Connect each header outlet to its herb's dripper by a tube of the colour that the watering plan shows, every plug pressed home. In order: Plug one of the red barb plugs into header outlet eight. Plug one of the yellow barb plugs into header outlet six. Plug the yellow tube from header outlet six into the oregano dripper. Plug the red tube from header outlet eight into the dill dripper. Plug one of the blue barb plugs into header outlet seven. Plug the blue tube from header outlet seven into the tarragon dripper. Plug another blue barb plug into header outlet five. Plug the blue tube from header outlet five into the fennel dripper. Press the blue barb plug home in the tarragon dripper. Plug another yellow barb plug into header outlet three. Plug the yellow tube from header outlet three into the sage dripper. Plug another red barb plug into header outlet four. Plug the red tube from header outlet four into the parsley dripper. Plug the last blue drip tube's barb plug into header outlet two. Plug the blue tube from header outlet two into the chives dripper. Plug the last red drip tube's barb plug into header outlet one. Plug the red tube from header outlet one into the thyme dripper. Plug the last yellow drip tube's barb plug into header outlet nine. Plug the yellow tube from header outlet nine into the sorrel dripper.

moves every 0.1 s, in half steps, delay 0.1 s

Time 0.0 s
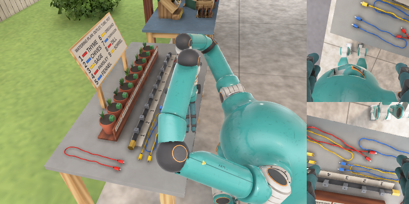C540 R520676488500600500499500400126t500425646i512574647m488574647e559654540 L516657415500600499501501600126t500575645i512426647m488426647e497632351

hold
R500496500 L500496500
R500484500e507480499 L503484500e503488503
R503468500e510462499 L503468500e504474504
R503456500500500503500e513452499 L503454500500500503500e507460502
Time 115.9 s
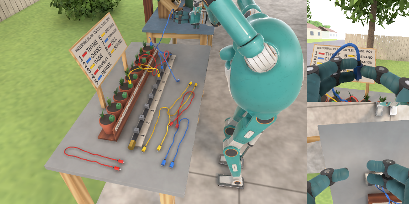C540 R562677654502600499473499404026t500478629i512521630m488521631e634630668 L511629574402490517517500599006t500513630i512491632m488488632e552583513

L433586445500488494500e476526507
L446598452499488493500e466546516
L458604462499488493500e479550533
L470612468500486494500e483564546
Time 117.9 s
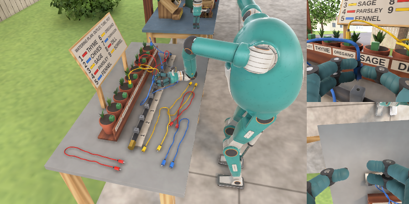C540 R562676654502600499473499404026t500478629i512521630m488521631e634630668 L482710551401500486486500599006t500513630i512491632m488488632e535643526

hold
Lt500482487m500516488
hold
hold
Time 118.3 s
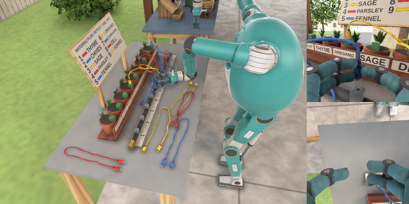C540 R562676654502600499473499404026t500478629i512521630m488521631e634630668 L482711551401500485485500599006t500513631i512491631m488489631e535644526

hold
hold
hold
L501502501
L503504503
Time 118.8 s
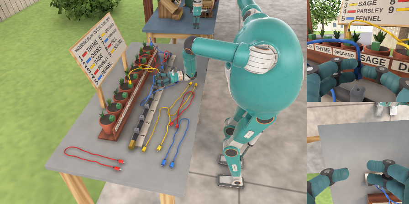C540 R562676654502600499473499404026t500478629i512521630m488521631e634630668 L482711551401499485485500599006t500513631i512491631m488489631e536644526

L504506502
L504508502
L504508502
L504508502
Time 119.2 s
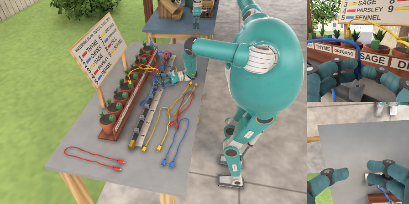C540 R562676654502600499473499404026t500478629i512521630m488521631e634630668 L483712551401500485485500599006t500513631i512491631m488489631e536645527

L503508500
L503512500
L500514500
L500514500
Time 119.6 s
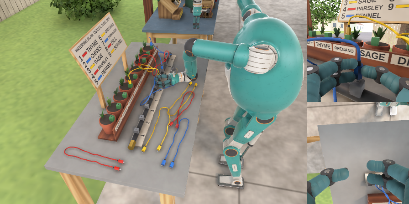C540 R562676654502600499473499404026t500478629i512521630m488521631e634630668 L483714551401499485485500599006t500513631i512492631m488489631e536648527

hold
hold
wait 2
L500500500500500500500
hold
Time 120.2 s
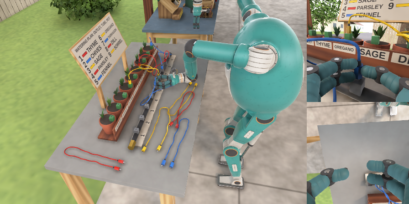C540 R562676654502600499473499404026t500478629i512521630m488521631e634630668 L483715551401499485485500599006t500513631i512492631m488489631e537648527

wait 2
Lt500484488i500513491m500513491
Lt500493496i500506497m500506497
Lt500501500i500499500m500499500
Lt500502500i500498500m500498500
Lt500504500i500496500m500496500
Lt500505500i500495500m500495500
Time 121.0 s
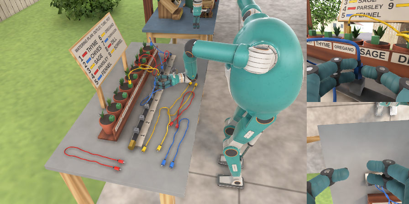C540 R562676654502600499473499404026t500478629i512521630m488521631e634630668 L483715551401499485485500599008t500515631i512490631m488488631e537648527

Li500493500
Lt500501499
hold
hold
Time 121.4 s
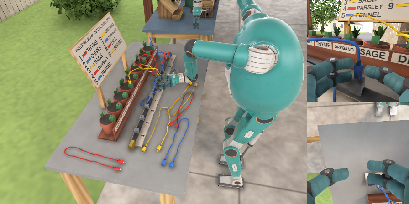C540 R562676654502600499473499404026t500478629i512521630m488521631e634630668 L483715551401499485485500599018t500518630i512483631m488484631e537648527

hold
L494500500
L489502500
L490502501500500497500
hold
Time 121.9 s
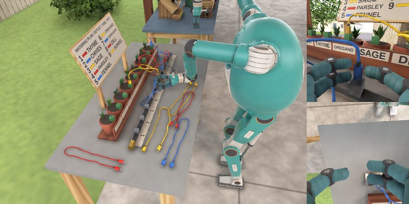C540 R562676654502600499473499404026t500478629i512521630m488521631e634630668 L482715551401499485485500599018t500518630i512483631m488483631e536648527

hold
hold
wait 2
L501502499
hold
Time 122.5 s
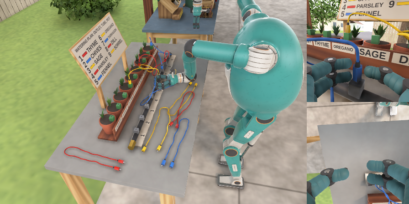C540 R562676654502600499473499404026t500478629i512521630m488521631e634630668 L482715551401500485485500599018t500518630i512483631m488483631e536648527

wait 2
Lt500493500i500506500m500505500
hold
Lm500505500
Lt500501499i500501499m500501499
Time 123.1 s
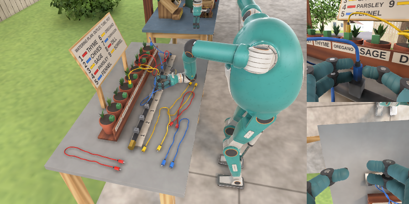C540 R562676654502600499473499404026t500478629i512521630m488521631e634630668 L482715551401500485485501599010t500514630i512487632m488486631e536648527

Lt500495496i500505497m500505497
Lt500488491i500511493m500511493
Lt500482487i500515491m500515491
hold
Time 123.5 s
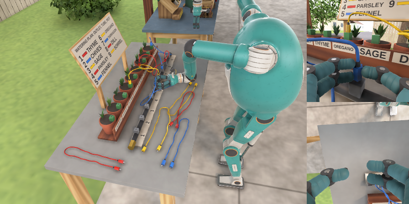C540 R562676654502600499473499404026t500478629i512521630m488521631e634630668 L482715551401500485485501599008t500513629i512489630m488488630e536648527

L500500500m500515492
Li500514492
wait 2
L500508500
L500516500
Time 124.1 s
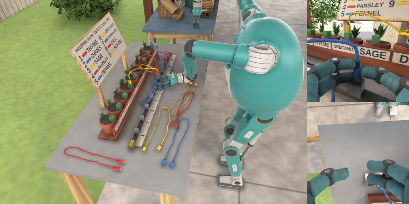C540 R562676654502600499473499404026t500478629i512521630m488521631e634630668 L482715551401500485485500599007t500513629i512489630m488487630e536648527

L500524500
L500532500
L500532500
L503528500
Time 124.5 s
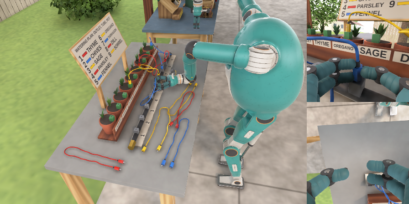C540 R562676654502600499473499404026t500478629i512521630m488521631e634630668 L481717551401498485485500599007t500512628i512489630m488488630e537651527

L503518500
L503510500
L503508500
hold
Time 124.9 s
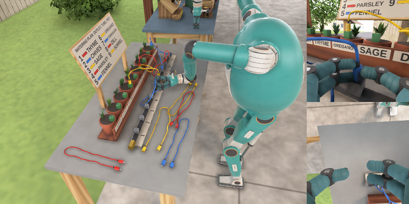C540 R562677654502600499473499404026t500478629i512521630m488521631e633630668 L481717551401500485485501599007t500512628i512489630m488488630e536650527

hold
hold
L500500500500500500500
hold
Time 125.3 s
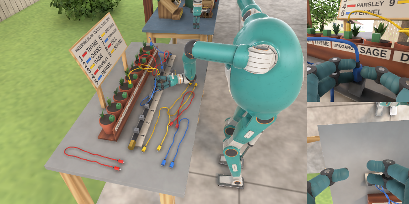C540 R562676654502600499473499404026t500478629i512521630m488521631e634630668 L481717551401500485485501599007t500512628i512489630m488488630e536649527

hold
hold
Lt500483489i500514492m500515492
L500502500t500487492i500510494m500511494
Lt500498497i500500498m500502498
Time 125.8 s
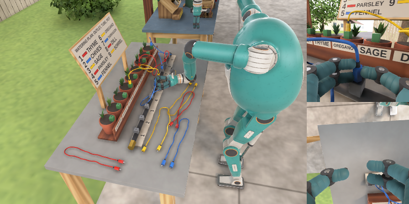C540 R562676654502600499473499404026t500478629i512521630m488521631e634630668 L481717551401500485485501599007t500512628i512489630m488488630e536650527

Lt500508501i500492500m500493500
Lt500510502i500490501m500491501
L500502500t500510502i500490501m500491501
Lt500505501i500495501m500492501
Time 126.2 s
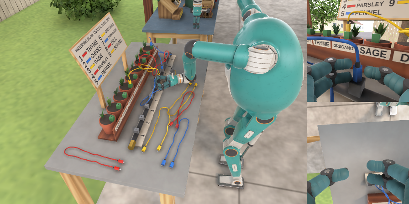C540 R562676654502600499473499404026t500478629i512521630m488521631e634630668 L481717551401500485485501599024t500521630i512480631m488480630e536650527

Lt500501500i500498500m500497500
R499502499 Lm500501500
R489510480500514500500 L511500500502500496500m500502500
R476520454500532500500 L525500503503500489500
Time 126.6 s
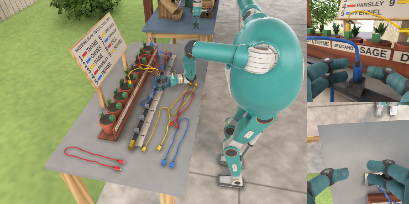C540 R561677653502600499469499405026t500478629i512521630m488521631e632631668 L482717551401501485485501599027t500522630i512479631m488478631e536649527

R462532431500548500500 L538496505505500476500
R453540413501560499500 L549492505508500462500
R448542405501566499500 L554488501515498452500
R447542404500568500500e411538485 L551486493525492451500
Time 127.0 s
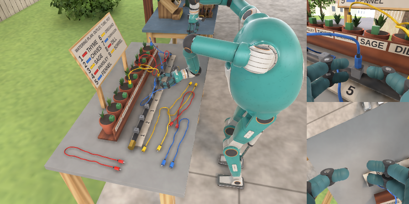C540 R552685635502600499433501426026t500478629i512521630m488521631e616643668 L492716552405527486484498599026t500522630i512479631m488479631e533636523

R447542404501568501500e413528478 L537484478536480463500
R450542404501568501500e412534471 L523482464547468477500
R450542404500568500500e412538463 L514478451554456490500
R448544405500568500500e413524458 L507480441559448499500
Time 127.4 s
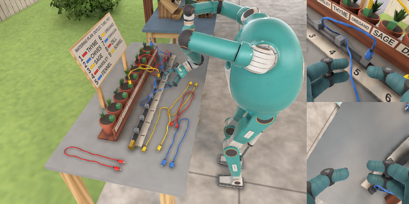C540 R540694614502600500405501468026t500478629i512521630m488521631e596651661 L499712545416551480461470587026t500522630i512479631m488479631e525628510

R448540405500568503500e418520451 L503478439559446504500
R449542403499568501500e419532444 L503478434558444508500
R448542405499568501500 L502474432558440511500e479492432
R450542407501566501500 L503474431556440510500e489474439
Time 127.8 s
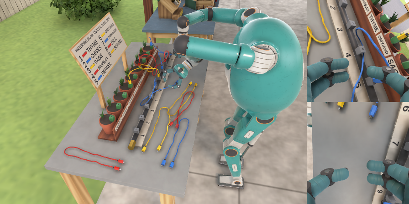C540 R529703593501600500402501518026t500478629i512521630m488521631e578657649 L500707530424558470435437543026t500522630i512479631m488479631e520627494

R448540405501566501500 L503472428555440511500e492470430
R451540408500564503500 L505470424553438513500e492482416
R461536427499552501500 L505470415554436510500e495488397
R471522450499538501500 L504466411554436507500e504484380
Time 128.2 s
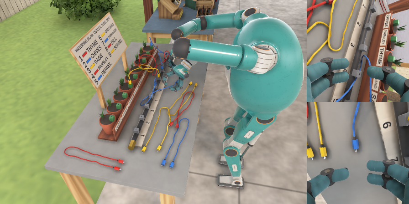C540 R519711574501600500420500559026t500478629i512521630m488521631e565663633 L501700513435566462435426482026t500522630i512479631m488479631e518622476

R485510473500520500500 L504464405551438501500e517478365
R496504490500506500500 L504462397547440497500e535476351
L504460391546444490500
R501500501 L503458387544450483500
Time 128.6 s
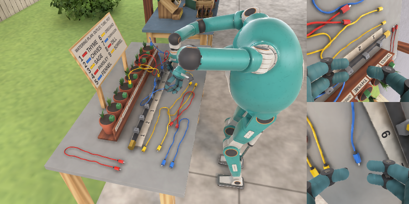C540 R517713571500600500425500567026t500478629i512521630m488521631e563664629 L503692491454581464454443431026t500522630i512479631m488479631e526617443

L504458383542458474500
L504456380539466468500
L503456381540474464500
L504458386539480463500
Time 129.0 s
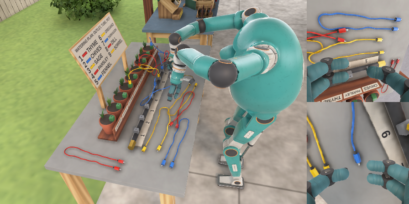C540 R517713571500600500425500566026t500478629i512521630m488521631e563664629 L505684466482597483468478408026t500522630i512479631m488479631e552615412

L504468408530486468500
L500478436520492475500
L499488467512496486500
L500496489
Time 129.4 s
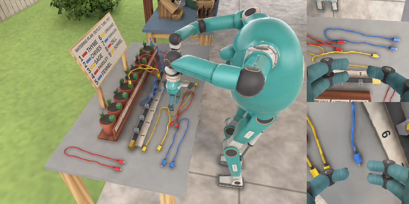C540 R517713571500600500425500566026t500478629i512521630m488521631e563664629 L506678452501600501473501404026t500522630i512479631m488479631e563616405

L501500499499500499500
hold
R500502500
R501518499501490501500
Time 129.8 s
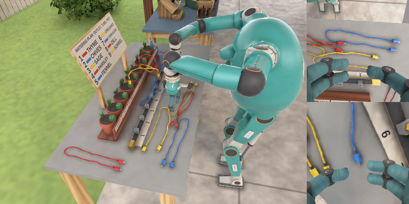C540 R517713571500600500425500566026t500478629i512521630m488521631e563664629 L506678452502600500473501404026t500522630i512479631m488479631e563616405

R504540499501478501500
R504558499500472500500
R504566499499472501500
R504560499499480501500
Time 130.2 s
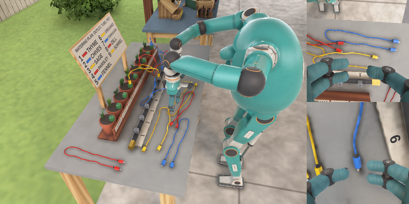C540 R518724571500600500414500551026t500478629i512521630m488521631e565669629 L506678452502600500473500404026t500522630i512479631m488479631e563616405

R501546499
R500530500500498500500
R500518500
R500508500
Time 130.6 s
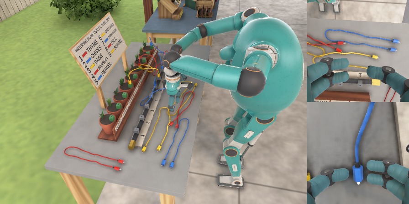C540 R518732570500600500412500548026t500478629i512521630m488521631e566673628 L506678452502600500473500404026t500522630i512479631m488479631e563616405

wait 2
Rt500502500i500498500m500497500
Rt500505500i500495500m500495500
Rm500495500
Ri500495500m500495500
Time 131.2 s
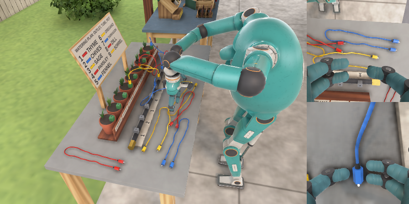C540 R518732570500600500412500548020t500481629i512519630m488518631e566673628 L506678452502600500473500404026t500522630i512479631m488479631e563616405

Rt500503500i500495500m500495500
Ri500495500m500495500
Rt500503500i500495500m500495500
Rt500498500i500495500m500500499
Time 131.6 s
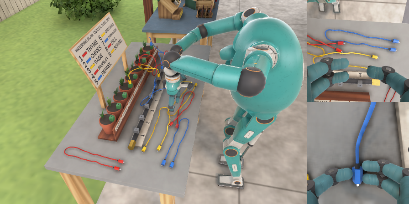C540 R518732570500600500412500548012t500484630i512513630m488513631e566673628 L506678452502600500473500404026t500522630i512479631m488479631e563616405

Rt500501499i500499500m500498499
Rt500509495i500494497m500493496
Rt500514491i500491494m500489494
Rt500512492
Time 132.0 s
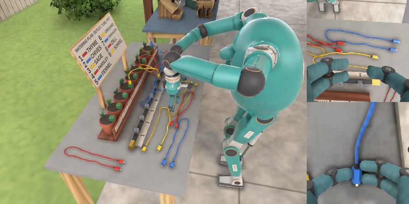C540 R518732570500600500412500548008t500486629i512511630m488511630e566673628 L506678452502600500473500404026t500522630i512479631m488479631e563616405

Rt500512493i500491495m500489495
Ri500491495
Rt500513493i500490495m500488495
Rt500514492
Ri500489494m500487494
Rt500515490i500488493m500486493
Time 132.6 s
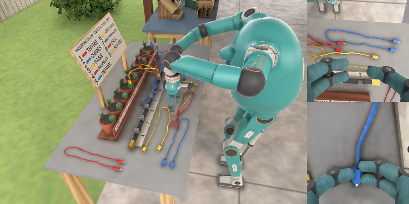C540 R518732570500600500412500548006t500487629i512509630m488511630e566673628 L506678452502600500473500404026t500522630i512479631m488479631e563616405

Rt500516490
hold
R500486503500502503500t500517489i500487492m500485492
R497464506500504506500
R493436513501512516500t500518488i500486492m500484491
R488416520501520527500
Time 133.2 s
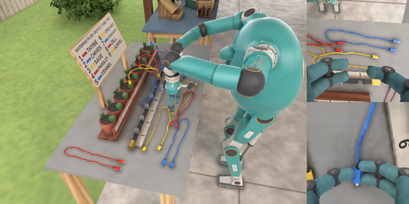C540 R517724572494600500415494552006t500487629i512509630m488511630e566670631 L506678452502600500473500404026t500522630i512479631m488479631e563616405

R482402534499528540500
R478396543495534549500t500518487i500485491m500483491e530460557
R470402553489538555500e542468562
R463414563486538558500 L500500500
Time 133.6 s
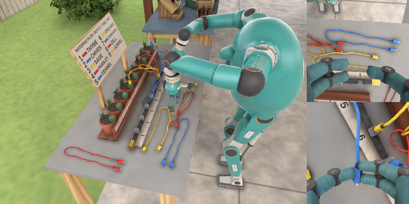C540 R511702581459591502437470572006t500487630i512509631m488511631e573662643 L506678452502600500473501404026t500522630i512479631m488479631e563616405

R454434577483536560500
R447454589479534562500
R441468598474532563500
R438474603470528564500
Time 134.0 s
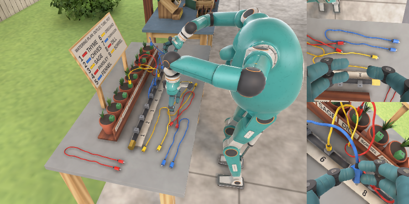C540 R499690599424565505475463589006t500487630i512509631m488511631e589666655 L506678452502600500473501404026t500522630i512479631m488479631e563616405

R435478603466524566500e587556522
R435482600465518564500e572570503
R434494590466514560500e553588480
R436512575469510554500
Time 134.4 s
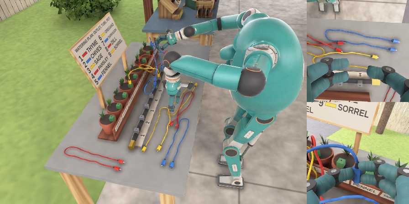C540 R484685621403525506502483599005t500487630i512509631m488511631e604680656 L506678452502600500473500404026t500522630i512479631m488479631e563616405

R441524551476506545500
R450544529482502531500e494602415
R463542513490502518500e489578425
R480534505494502508500
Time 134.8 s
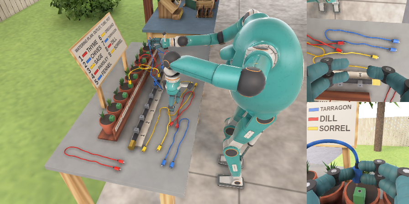C540 R473691629400502506506498600005t500487630i512509631m488511631e604700641 L506678452502600500473500404026t500522630i512479631m488479631e563616405

R490518501
R497506500500500503500
hold
hold
